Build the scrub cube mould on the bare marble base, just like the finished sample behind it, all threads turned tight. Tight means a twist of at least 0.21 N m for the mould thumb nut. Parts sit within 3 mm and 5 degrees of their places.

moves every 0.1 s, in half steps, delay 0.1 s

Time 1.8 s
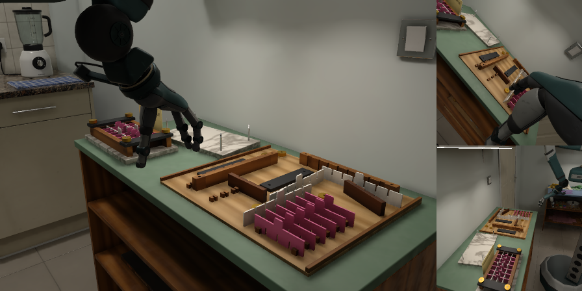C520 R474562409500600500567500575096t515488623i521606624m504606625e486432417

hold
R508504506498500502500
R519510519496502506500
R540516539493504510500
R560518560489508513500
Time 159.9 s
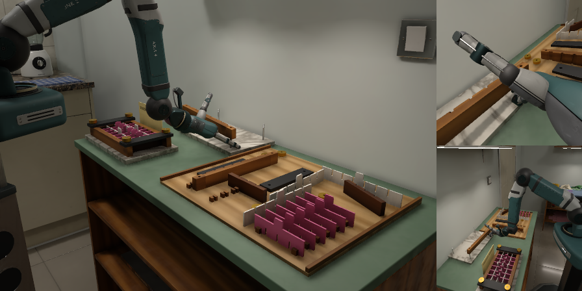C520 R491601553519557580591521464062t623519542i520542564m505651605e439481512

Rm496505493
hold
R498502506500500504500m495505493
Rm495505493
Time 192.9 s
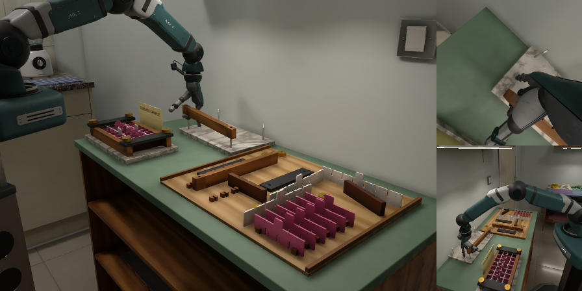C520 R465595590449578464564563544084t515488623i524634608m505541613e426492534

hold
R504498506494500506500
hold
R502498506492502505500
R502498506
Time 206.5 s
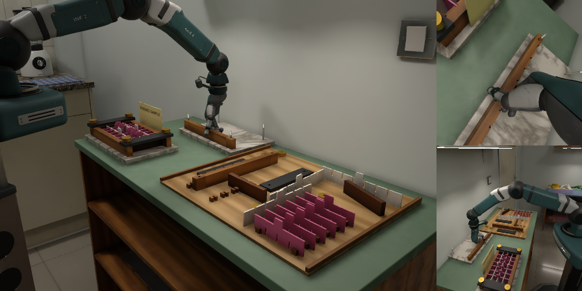C520 R497602563527580446465560572000t561550613i520540615m505540609e438495524

R469502488498504502500i500503501
R467504488498504502500i500504502
R465504488i500505502
R465504488500504500500i501506503
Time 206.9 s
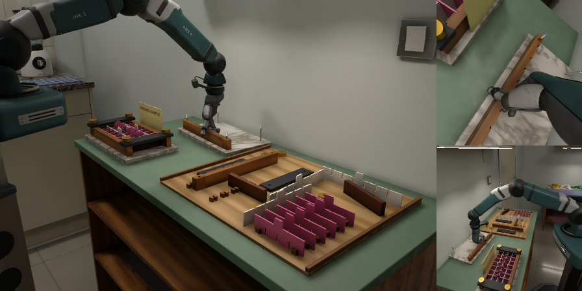C520 R494602562525580445468560573000t561550613i520541615m505540609e437492524

R465506488500504500500i501506504
R467506488498504502500i502506504
R471506490
R479506491i502506504
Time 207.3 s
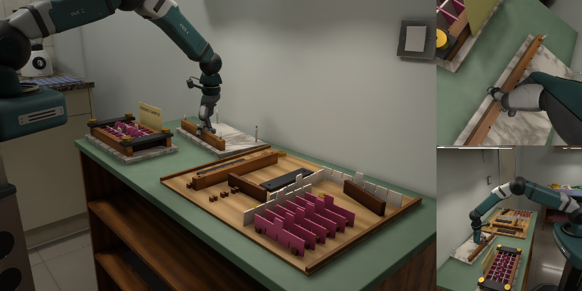C520 R490602561522580444471560574000t561550613i520541616m505540609e435490524

hold
Ri501506503
Ri500505501
Ri499503500
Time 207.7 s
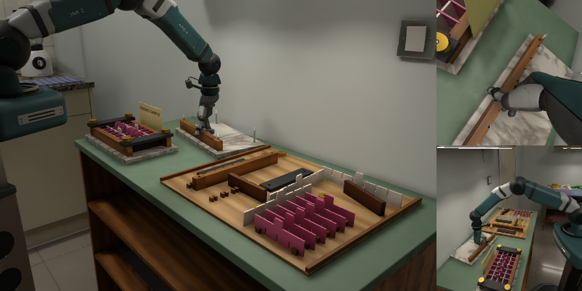C520 R490602561522580444471560574000t561550613i520542617m505540609e435490524

R490504495i499503499
R496506500500498500500i500502499
R504504506500500500500i500501500
R507502510i501499501
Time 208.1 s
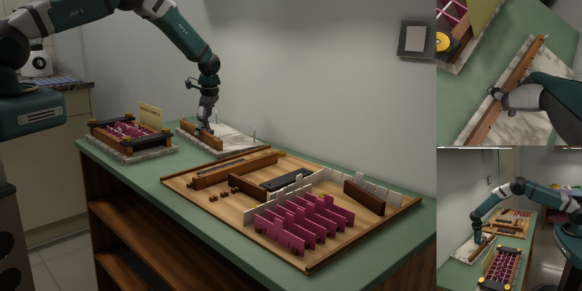C520 R489603561522580444470560574000t561550613i520543615m505540609e436491524

R507500514i500497501
R499500518i500498500
R493500520t499501499
R489500515t499502497
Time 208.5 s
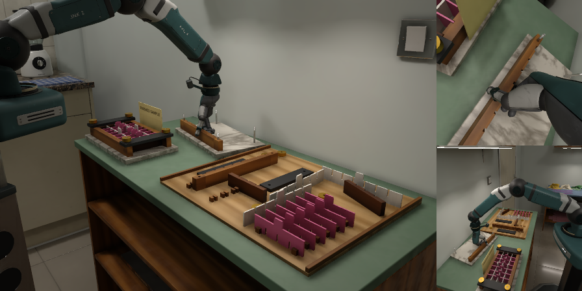C520 R489603564522580444470560574000t562549613i520541616m505540609e435493526

R488502507
R484500499500502500500t499502497
R482500495t500501499
R480500493500504500500t499500502
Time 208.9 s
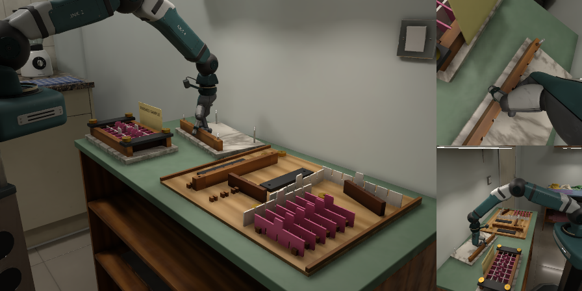C520 R487603565522580444471560575000t561551609i520541616m505540609e434491526

R477500491t499499503
R471500488500504502500
R465500488t500499501i500500501
R463502486498502502500i501500501
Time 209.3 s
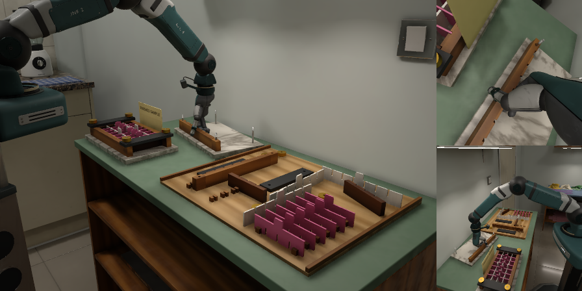C520 R484603564520580444474560576000t560550612i520541616m505540609e433488526

R463500486
R465500486500502500500
R471500486500502500500i500501499
R481500489
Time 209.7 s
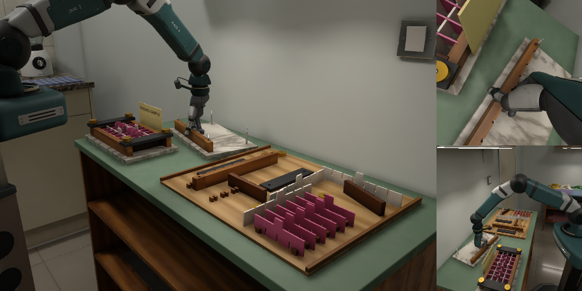C520 R480603562519580443476560576000t560550612i520541616m505540609e431485525

R488496493i500502499
R498492498500498500500i500503500
R502480500i499502501
R502458500i499500501
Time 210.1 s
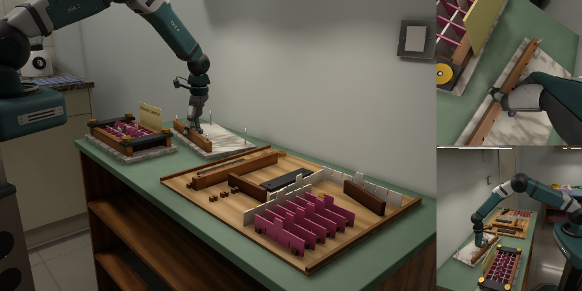C520 R480601562518580443476560576000t560550612i520544616m505540609e431485525

R500444500i499497501
R502444500i500498500
R500458500
R500478500
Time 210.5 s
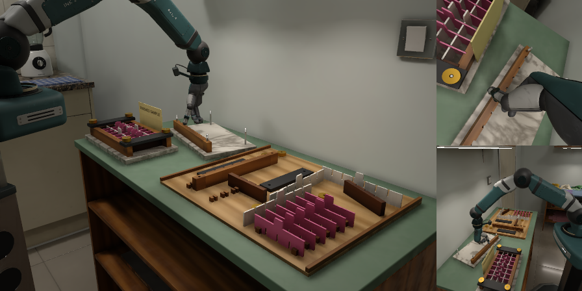C520 R480591562519580443475560576000t560550612i519541616m505540609e429478523

R500492500
hold
hold
R502484496500510500500
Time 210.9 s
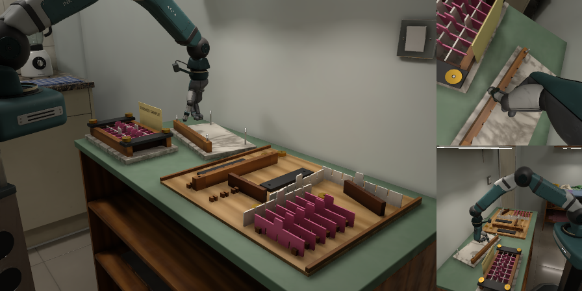C520 R480590562519580443475560576000t560550612i520541616m505540609e429478523

R507470490500520500500
R513468481500538500500
R518478473500554500500
R522490471500562500500
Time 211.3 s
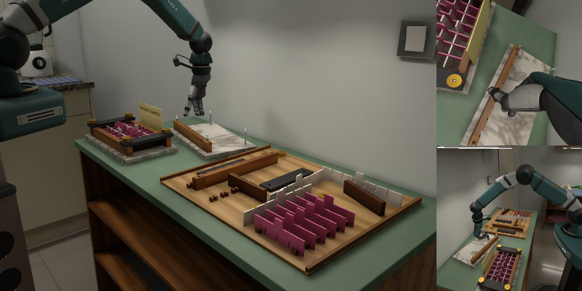C520 R482584558504580440495560580000t560550612i520541616m505540609e429475519

R522496469500566500500
R522500467500566500500
R522500465500566500500
R520500463500566500500
